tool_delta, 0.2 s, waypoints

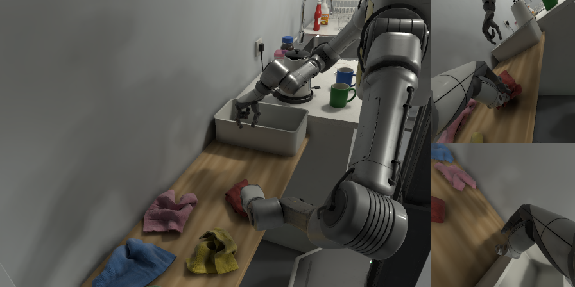R 84 655 1148, 0 100 0, -100 0 4, 17, tips 15 28 134, 16 75 136, 7 47 80, -11 44 71. L 75 769 798, -6 93 37, 15 38 -92, 0, tips 17 -43 134, 27 -55 136, 5 -54 135, -11 -52 132. Camera 818, -3 54 84, 100 6 0

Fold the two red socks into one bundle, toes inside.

R500500500500500500501t500500500i500500500m500500499r500500500 L499500508500500499500t504467484i493520490m500509495r500500500
